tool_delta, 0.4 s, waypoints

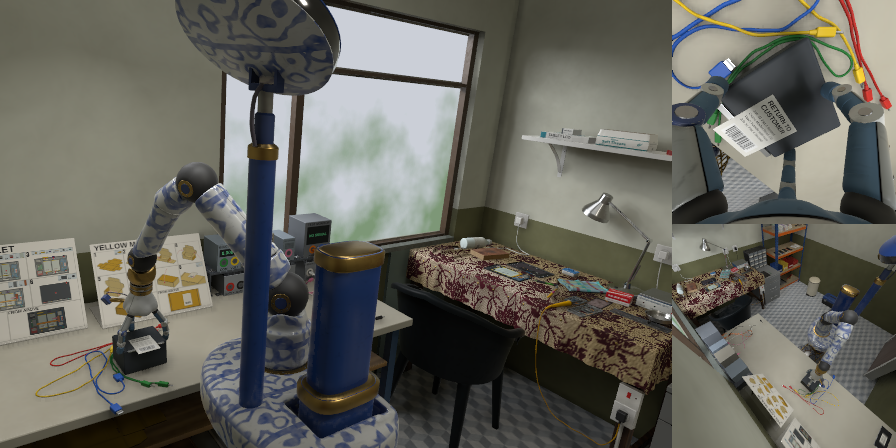R -504 733 1306, -9 99 10, 34 -7 94, 117, tips 0 -74 147, 50 25 150, -56 43 148. Base. Camera 818, 2 26 97, 100 -9 0

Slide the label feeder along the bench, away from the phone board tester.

R501499495500499498486t499544500i458472486m553463490 B500552500
